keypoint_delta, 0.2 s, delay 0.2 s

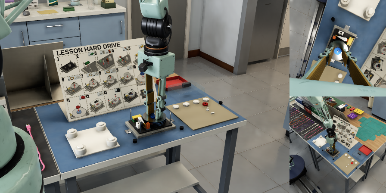R 42 602 1102, 0 100 0, -67 0 75, 39. Base. Camera 665, 0 44 90, 100 0 0

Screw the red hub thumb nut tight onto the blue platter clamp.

R527461519506500506494500494 B500500500
